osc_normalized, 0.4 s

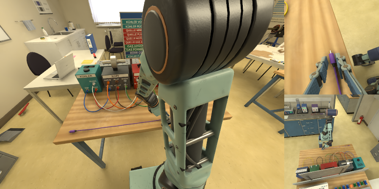R 343 -98 26, -1 -57 -82, -100 1 0, 24. Base. Head -9 41. Camera 3 122 546, 74 -11 -66, -15 -99 0

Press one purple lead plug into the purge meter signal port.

[0.000, 0.000, 0.000, 0.000, 0.000, 0.000, 0.98, 0.000, 0.000, 0.000, 0.000, 0.000]
